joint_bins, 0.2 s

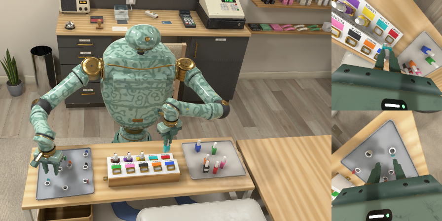R joints 55 53 -33 86 114 -134 -96, 521 -404 88, 1 1 -100, -29 -96 -1, 34. L joints 86 30 -70 111 138 -138 -24, 442 127 163, 0 0 -100, -41 91 1, 14. Torso joints 319. Base. Camera 1553 -163 1268, -76 18 -62, 15 98 9

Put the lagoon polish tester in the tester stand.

119 123 139 110 107 140 103 80 111 107 128 121 112 123 109 0 129 128 128 128
